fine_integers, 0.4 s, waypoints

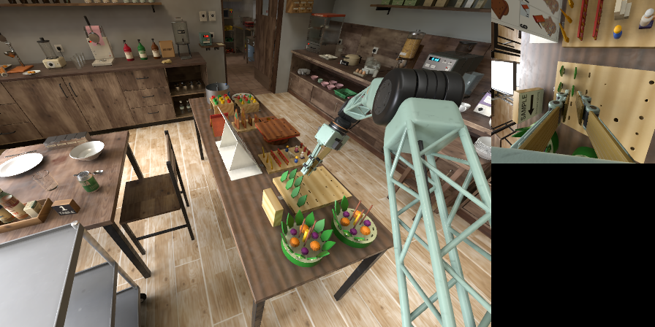R 852 460 100, -39 25 -88, 73 -49 -47, 17. Base. Camera 48 261 788, 62 45 -64, 59 -80 0
85222,46029,10047,-23813,-12685,3247,1700,0,0,0

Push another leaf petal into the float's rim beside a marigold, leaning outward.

83823,46953,7140,-23781,-12550,3142,1700,-7,13,-2
